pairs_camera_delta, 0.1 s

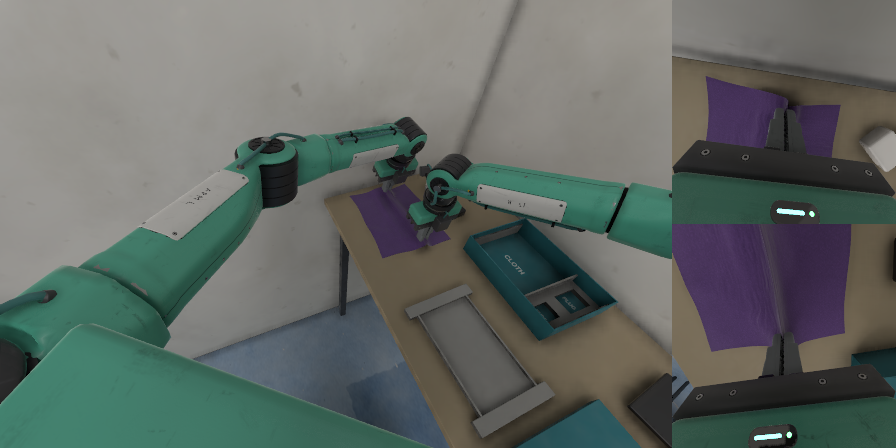R 226 29 737, -1 60 80, 94 -26 21, 2. L 156 -113 867, -8 47 88, 94 -26 22, 3. Base. Head 17 48. Camera 1405, 0 -67 -75

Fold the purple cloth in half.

R: position x=+16 y=-25 z=-22 rotation rx=+0.5 ry=+1.3 rz=-1.2 grip=+1 | L: position x=+15 y=-27 z=-21 rotation rx=+0.4 ry=+1.3 rz=-1.2 grip=+1 | base forward=+0 left=+0 turn_left=+0.0
